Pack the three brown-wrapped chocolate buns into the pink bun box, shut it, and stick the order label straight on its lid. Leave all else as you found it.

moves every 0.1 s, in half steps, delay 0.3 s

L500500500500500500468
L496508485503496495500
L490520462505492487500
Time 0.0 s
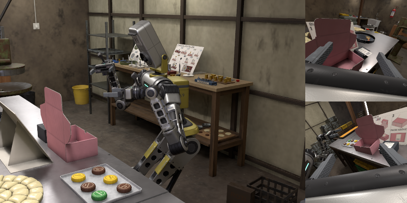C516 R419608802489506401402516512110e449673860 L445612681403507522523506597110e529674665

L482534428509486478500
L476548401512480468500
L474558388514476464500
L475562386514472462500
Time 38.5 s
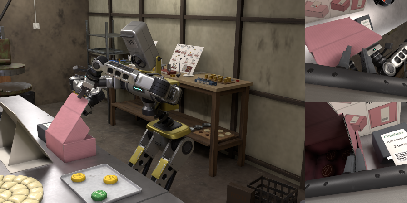C516 R387656704430553453446503584002e385623790 L411616682447576537505459591025e505597641

L520538512490498518500
L515542510487500521500
L511538509487502521500
L508532506488504517500
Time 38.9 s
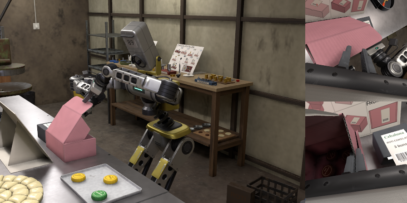C516 R387656704429552452446503584002e385623790 L416623685437570532506462593025e514599639

L506522503493502510500
hold
L499506499499500499500
L499506499
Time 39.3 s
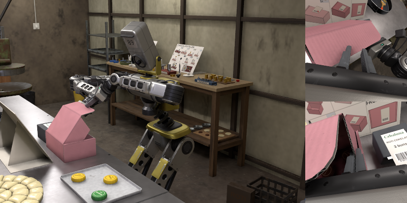C516 R387656704429553453446503584002e386623790 L418629686427563527512472595025e521603637

hold
R500498500500502500523
hold
R500502500
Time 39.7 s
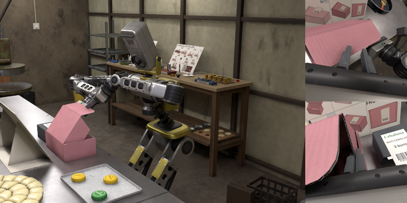C516 R387656704429553453446503584002e385623790 L419630686427563527512473596025e521604637

hold
R504500504501494499500
R511492509503482500500
R517486514504468501500 L500500500
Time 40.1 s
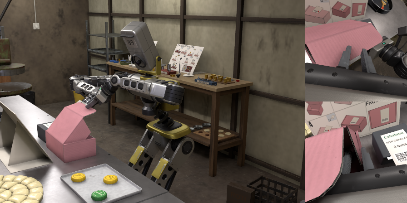C516 R387656704429553453447503584025e386623789 L418630686427563527512473596025e521604637

R522482523506454500500
R518482527506448497500
R505482526504450496500
R480480519504460493500e520478595
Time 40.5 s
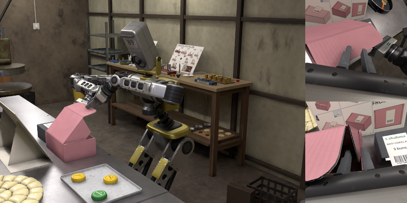C516 R390654706438554443433501574025e385622796 L418630686427563527512473596025e521604637

R452474510506476486500
R425466500506490480500
R407464493507498479500
R407468479509500478500
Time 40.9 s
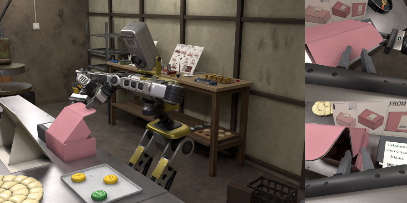C516 R388649711462558428413502548025e387619818 L418630686427563527512473596025e521604637

R424478456509494475500
R459496431512490475500
R496516407517490475500
R516526396522500476500
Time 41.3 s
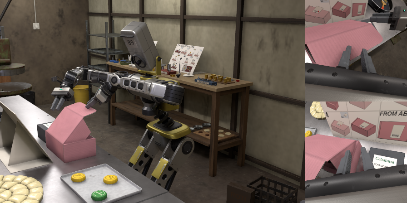C516 R369642708474568431413514547025e388614819 L418630686427563526512473596025e521604637

R514530400530518479500e515472352
R509530411534532484500
R507530418534536492500
R506538422530536502500
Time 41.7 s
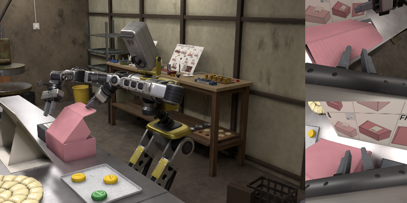C516 R368645688490580441415524547025e386612795 L418630686427563526512473596025e521604637

R507548424524536513500
R512556435518532519500
R518562455512524519500
R517560478507516513500 L504494504501504499500
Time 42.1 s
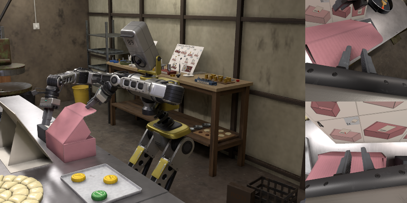C516 R369652670482592464431514571025e396608763 L418630686427563526512473596025e521603637

R518552496504510507500 L513486510503508497500
R517536506 L518480513506514497500
R514520509 L521476516509524494500
R510510507 L522478515513534490500
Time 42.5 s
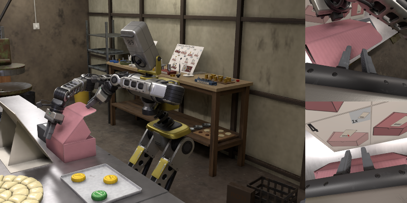C516 R373665662468592476442501582025e409613745 L419629687428564528513473595025e521603637

L524480513516540490500
L524486510517544492500
L530492508517546495500
R500504500 L537498501518548499500
